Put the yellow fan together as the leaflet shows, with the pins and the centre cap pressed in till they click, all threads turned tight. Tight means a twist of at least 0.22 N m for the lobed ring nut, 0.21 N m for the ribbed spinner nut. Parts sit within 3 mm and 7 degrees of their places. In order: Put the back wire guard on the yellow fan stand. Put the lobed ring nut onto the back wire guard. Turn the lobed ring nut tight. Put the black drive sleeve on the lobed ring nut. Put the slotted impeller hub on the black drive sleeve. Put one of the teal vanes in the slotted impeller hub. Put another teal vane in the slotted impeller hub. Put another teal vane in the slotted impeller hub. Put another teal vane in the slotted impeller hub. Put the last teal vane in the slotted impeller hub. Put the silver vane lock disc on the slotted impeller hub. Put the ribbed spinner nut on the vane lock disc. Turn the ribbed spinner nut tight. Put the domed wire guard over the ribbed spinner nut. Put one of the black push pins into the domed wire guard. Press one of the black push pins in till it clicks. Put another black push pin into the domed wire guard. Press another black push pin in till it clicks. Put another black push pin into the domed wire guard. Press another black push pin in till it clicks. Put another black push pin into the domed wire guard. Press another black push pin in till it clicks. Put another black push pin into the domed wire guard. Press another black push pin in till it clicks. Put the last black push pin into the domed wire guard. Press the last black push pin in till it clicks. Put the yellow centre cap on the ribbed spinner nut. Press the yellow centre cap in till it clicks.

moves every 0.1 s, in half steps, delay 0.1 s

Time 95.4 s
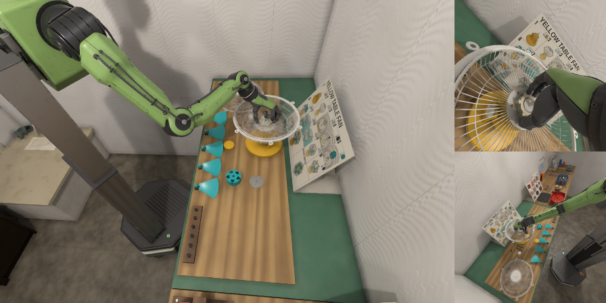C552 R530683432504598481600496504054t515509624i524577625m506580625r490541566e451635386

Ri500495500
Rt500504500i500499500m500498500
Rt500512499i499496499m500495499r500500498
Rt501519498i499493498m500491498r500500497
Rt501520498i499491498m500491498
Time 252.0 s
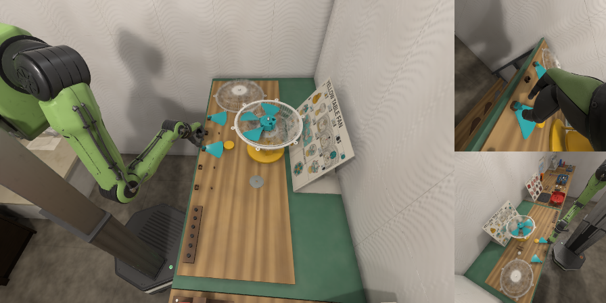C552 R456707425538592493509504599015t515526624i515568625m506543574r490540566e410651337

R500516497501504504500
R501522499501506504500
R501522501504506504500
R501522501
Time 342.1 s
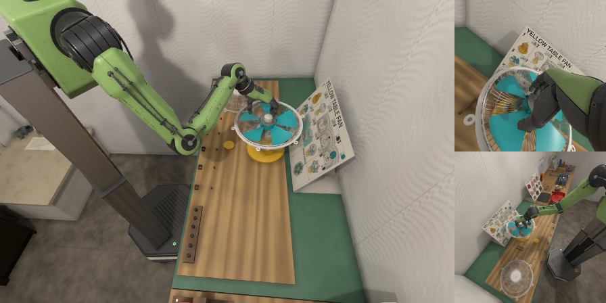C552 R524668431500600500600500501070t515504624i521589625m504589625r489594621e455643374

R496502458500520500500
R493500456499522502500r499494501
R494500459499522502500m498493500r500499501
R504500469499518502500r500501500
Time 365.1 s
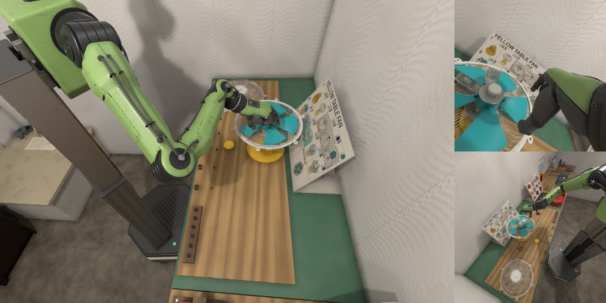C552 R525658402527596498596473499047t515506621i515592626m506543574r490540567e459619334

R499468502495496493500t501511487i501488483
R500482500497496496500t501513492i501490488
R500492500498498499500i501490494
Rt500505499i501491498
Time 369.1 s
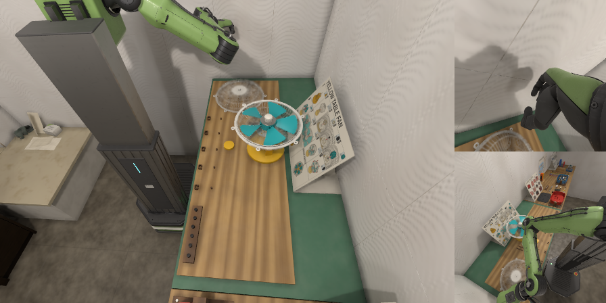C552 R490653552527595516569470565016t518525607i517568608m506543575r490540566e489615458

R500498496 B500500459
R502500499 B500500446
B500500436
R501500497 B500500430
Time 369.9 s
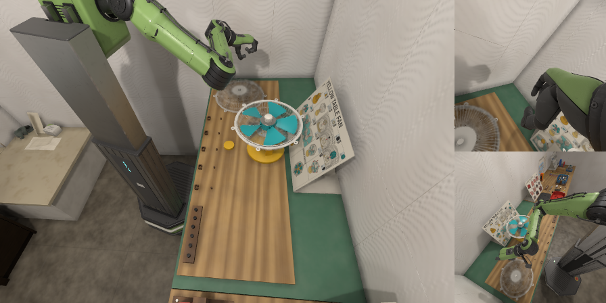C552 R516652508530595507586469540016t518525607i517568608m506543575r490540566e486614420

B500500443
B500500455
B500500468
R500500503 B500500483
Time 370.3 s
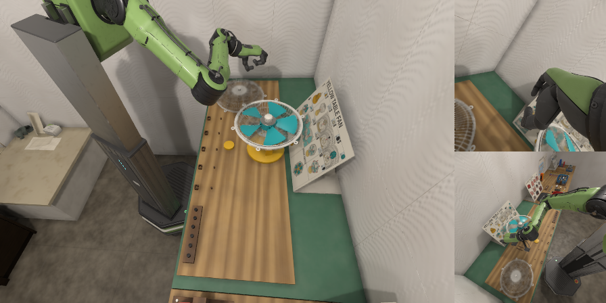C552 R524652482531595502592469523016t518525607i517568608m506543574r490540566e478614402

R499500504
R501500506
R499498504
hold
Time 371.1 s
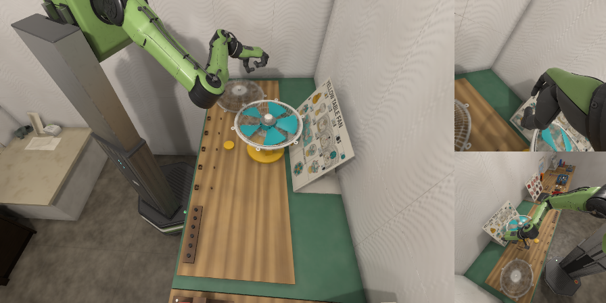C552 R524652480531595501593469522016t518525607i517568608m506543574r490540566e477615399

hold
R494512511502498504500
R490526523504494508500
R486544537504492511500
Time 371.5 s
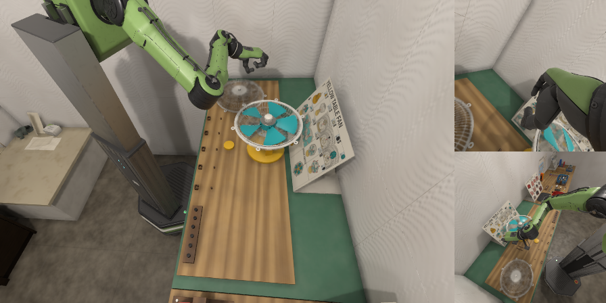C552 R524653480530595502593470522016t518525607i517568608m506543575r490540566e476616400

R480558548506488515500
R476568557506486515500
R473572560503486515500
R472574562502484514500
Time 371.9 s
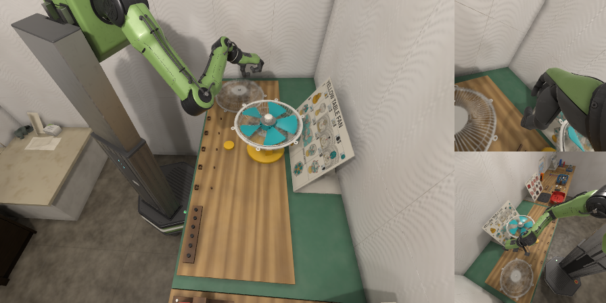C552 R519667492519598508593480530016t518525607i517568608m506543575r490540566e466631408

R472574562500484513500
R472576562497482513500
R471576561496482512500
R471576561495480509500
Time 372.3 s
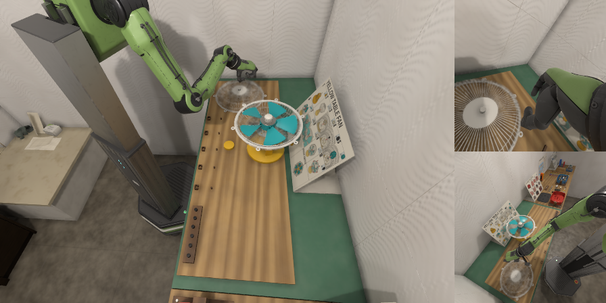C552 R513683505508599508591489541016t518525607i517568608m506543575r490540566e454644423

R471574561494478508500
R472570556492478507500
R472562549491480505500
R480546535492484504500
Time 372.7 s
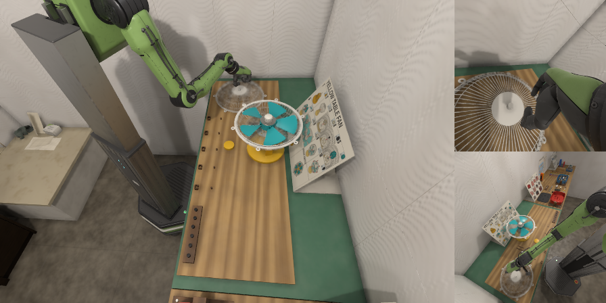C552 R506699517502600503583497555016t518525607i517568608m506543575r490540566e447649437

R487530523496490502500
R494514511
R496504502
R498498499500500500500
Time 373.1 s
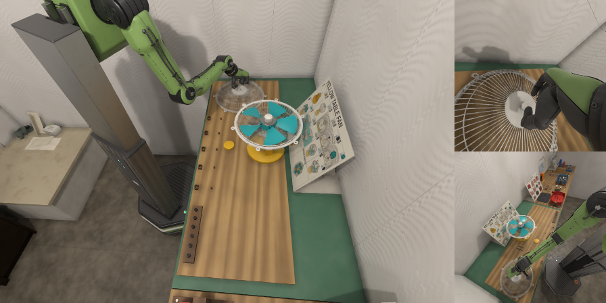C552 R504705521500600500580500561016t518525607i517568608m506543575r490540566e444650444

hold
R500502500
R500512500
R497522498500498500500
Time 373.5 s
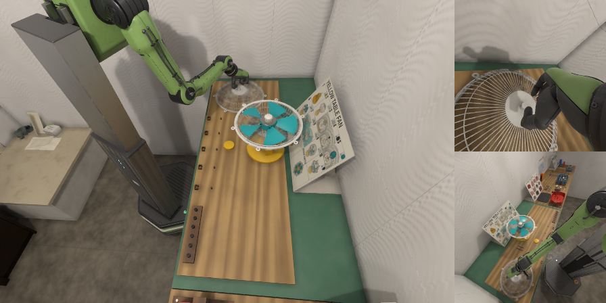C552 R504705521500600500580500561016t518525607i517568608m506543575r490540566e444650444

R497526498
R498526496500498500500
R498520499500498500500
R498518499
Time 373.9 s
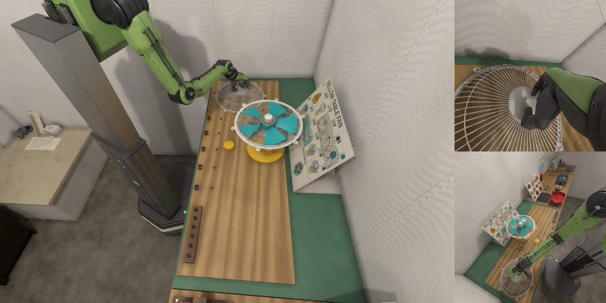C552 R503710520500600500579500562016t518525607i517568608m506543575r490540566e444651444

R500516500500498500500
R500510500
R500508500
Rt499500500
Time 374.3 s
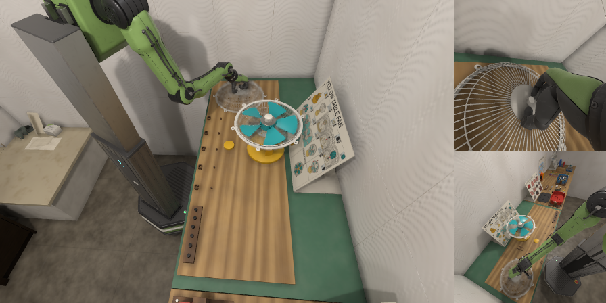C552 R503712520500600500578500563016t517525606i518568607m506543575r490540566e444651445

Ri499501501
hold
Rt500504500i500497501
Rt501505500i501496501
hold
Ri500496501
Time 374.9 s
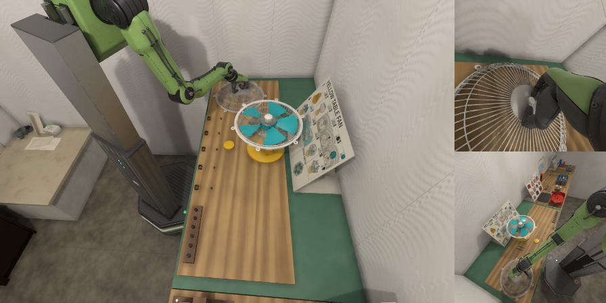C552 R503712521500600500578499563014t517527606i517567607m506543574r490540566e444651445

Ri500496501
Rt500502501i500496501
Rt500502501i500496501
Rt500503500i500496500
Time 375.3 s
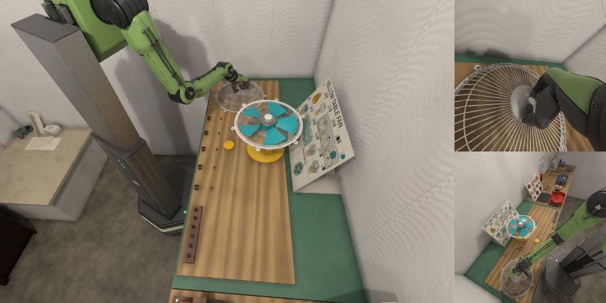C552 R503712521501600501578499563007t518531606i518562607m506543574r490540566e444651445

Rt500504500i500495500
Rt500501499i500498499
Rt501505497i501494497m500500497r500500498
R498508496t501510495i502490495r500500497
Rt501511495i502489495m500500497
Rt501512495i502489495m500500497r500500497
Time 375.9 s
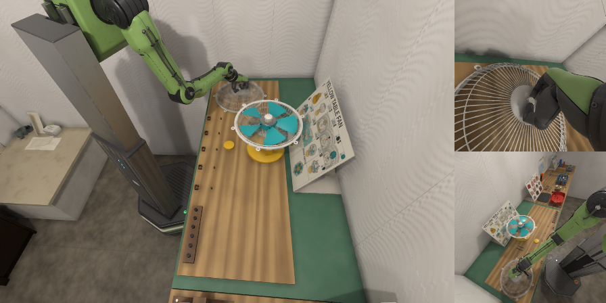C552 R503712521500600501578499563003t518533606i518559607m506543572r490541564e444651445

Ri502488495m500500497r500500497
Rm500500497
R498506496i502488494m500500497r500501497
R498500496
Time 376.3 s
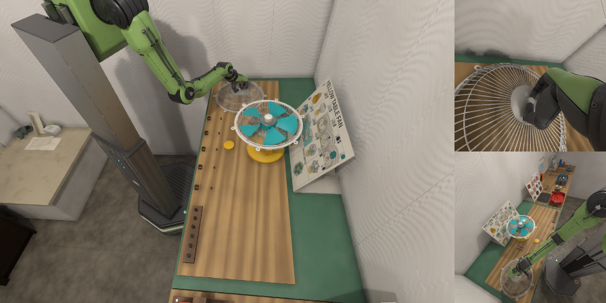C552 R503712521501600501578499563003t518533606i518559607m506543568r490541560e444651445

R498492496m500500497r500501497
R500484500499502502500
R502472501t501512494m500500497r500501498
R502460501500504500500
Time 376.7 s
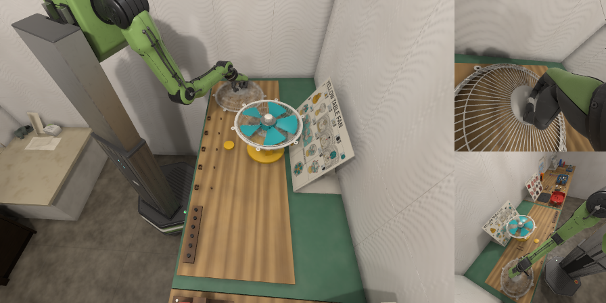C552 R503711520500600500578500562003t518533606i518559608m506543565r490542557e444651444

R500452500500504500500
R499454502m500501499r500501499
R499464502500502500500
R499480502
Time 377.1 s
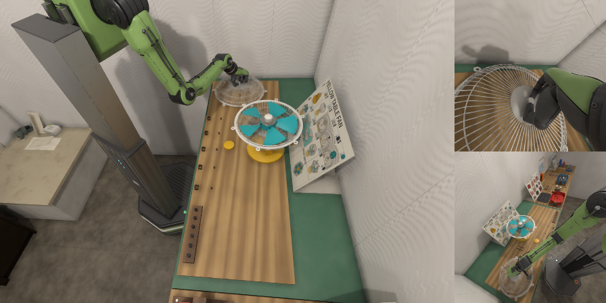C552 R503701521500600500580500560003t517533606i518559608m506544563r490543556e444650443

hold
hold
hold
R498498499
R498490499
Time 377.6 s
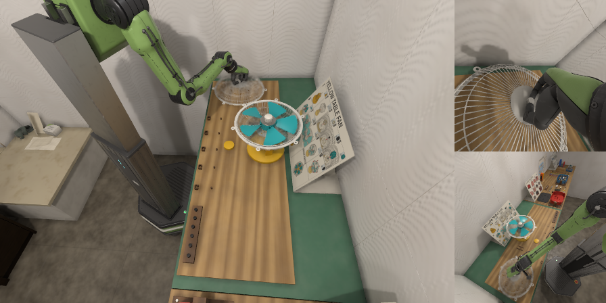C552 R503700521500600500580500560003t517533606i518559608m506544563r490543556e445650443

R501474498499502502500
R503452500497504500500
R502428501497506500500
R502410501500508500500
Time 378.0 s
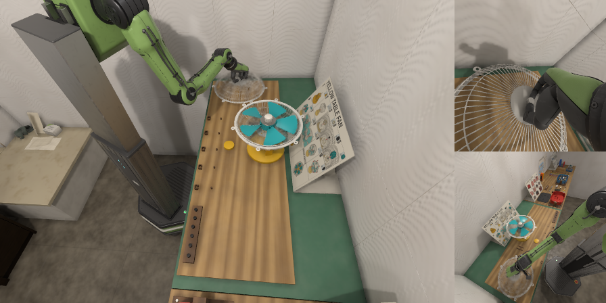C552 R503696520500600499581501559003t517533606i518559608m506544563r490543556e446650443

R502402501500508500500
R500400500500508500500
R499398502501510498500
R497400500504510498500
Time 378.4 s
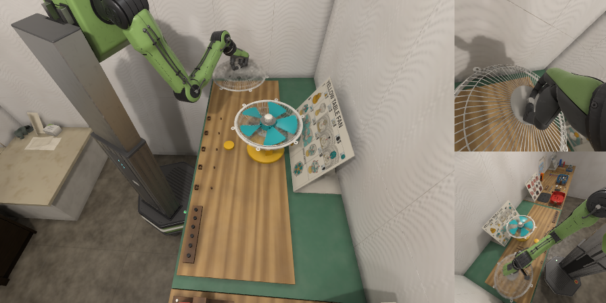C552 R504677520500600498584501554003t517533606i518559608m506544563r490543556e450648445

R496410499504508498500
R496428499504506498500
R497448500504504498500
R499470502
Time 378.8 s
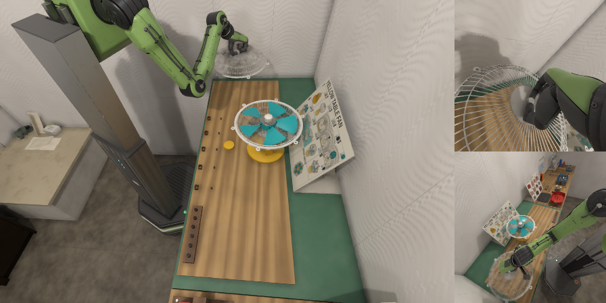C552 R503656520502600502588497548003t517533606i518559608m506544563r490543556e456646449

R500488500500502500500
hold
hold
hold
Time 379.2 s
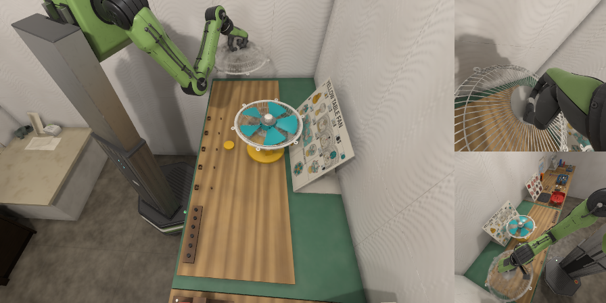C552 R503652520502600503588497547003t517533606i518559608m506544563r490543556e457645450

B500500496
B500500483
B500500465
B500500448
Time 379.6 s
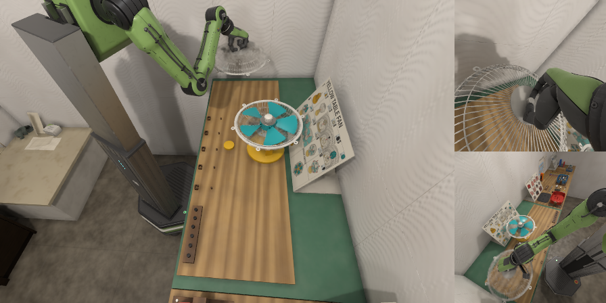C552 R504652518502600502589497545003t517533606i518559608m506544563r490543556e457645449

R501498496 B500500438
B500500434
B500500437
B500500445
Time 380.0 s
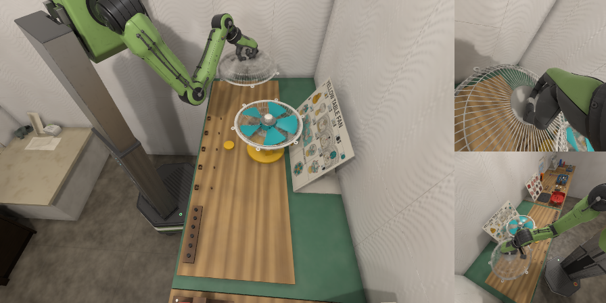C552 R513652498503600502595497532003t517533606i518559608m506544563r490543556e455645435

B500500458
B500500476
R499500502 B497500491
R501500504 B488500497
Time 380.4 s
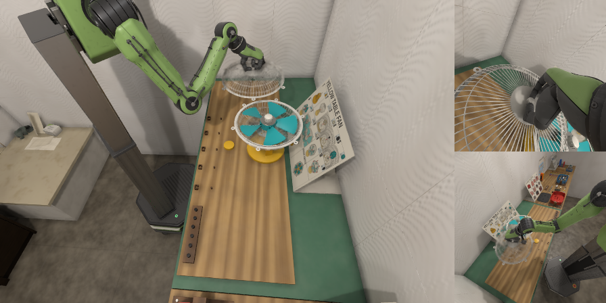C552 R518652477503600502598497517003t517533606i518559608m506544563r490543556e452645425

B474500494
B459500488
B448501483
B442501480
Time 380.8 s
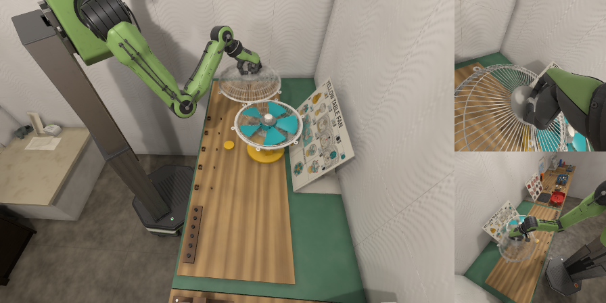C552 R512653469502600501599497515003t517533606i518559608m506544563r490543556e444645417

B440501481
B442501482
B448501483
B456501486
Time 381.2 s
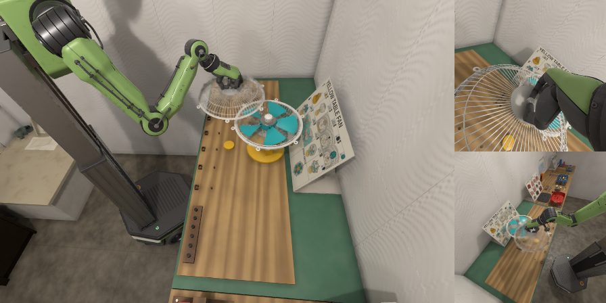C552 R492652445503600502600497509003t517533606i518559608m506544563r490543556e422645398

B469500491
B484500496
hold
R508504508i503488492m500501500
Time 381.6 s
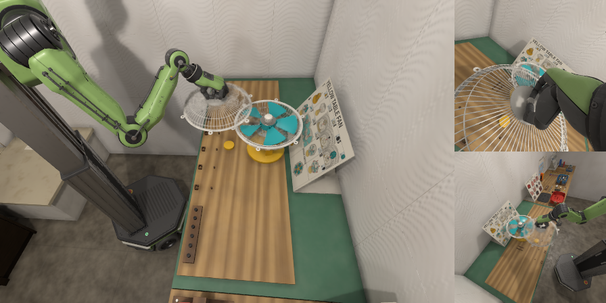C552 R479652432504600502600496506003t517533606i518559608m506544563r490543556e409645388

hold
hold
hold
Rt503511495i498487492
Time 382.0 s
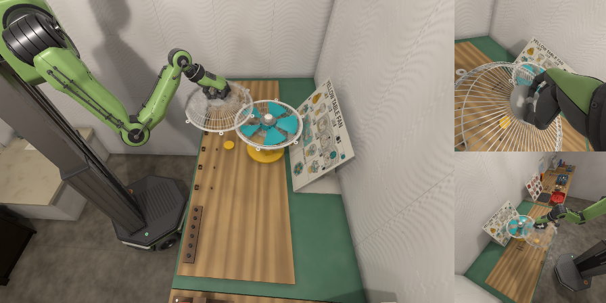C552 R481653433503600501600497506004t517533606i523559608m506545563r490543556e410645388

hold
hold
hold
R500498498
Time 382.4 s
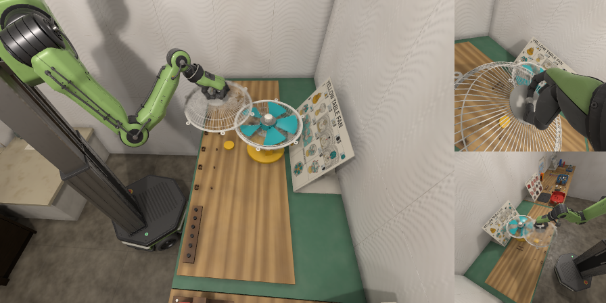C552 R481652433503600501600497506004t517533607i524558608m506545563r490543556e409645388

R514494495498502500500t504512494i497487491
R536492494498504500500
R564488490496508499500
R586486485496512499500i502488492
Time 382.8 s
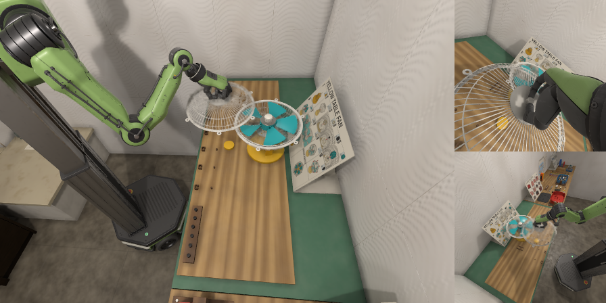C552 R484651432503600500600497505004t518533607i519559608m506545563r490543556e412644389

R597482480496514499500
R600480476498514500500
R601478475500514498500
R601480475502514499500
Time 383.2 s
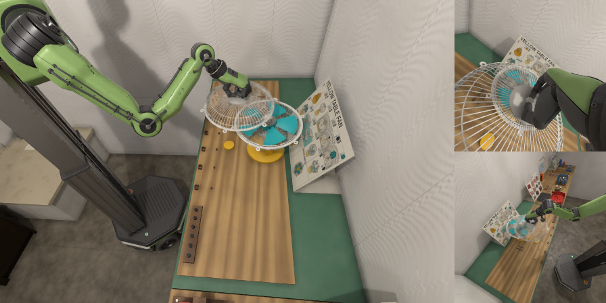C552 R504648428503600498600497495004t521533607i519558608m506545563r490543556e425636392

R599486474502514499500
R593496473504514499500
R569518479504510499500
R542534487t500512494
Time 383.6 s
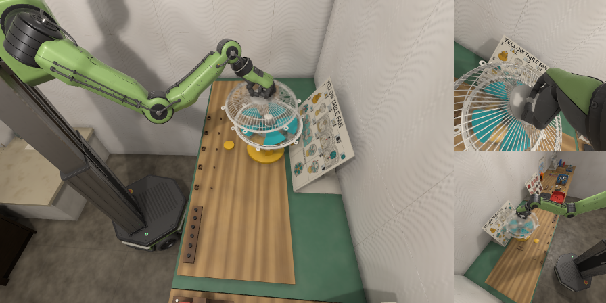C552 R525646423503600499599497485004t521533607i519558608m506545563r490543556e437625396

R518538494
R502528499
R498516501500500498500
hold
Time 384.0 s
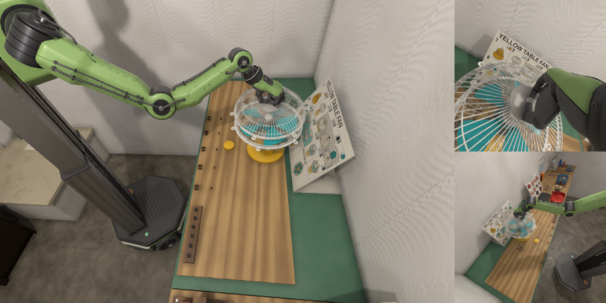C552 R531653422503600501599497483004t520533607i519558608m506545563r490543556e439623397

hold
hold
R498508500496496499500
R498518500494490499500
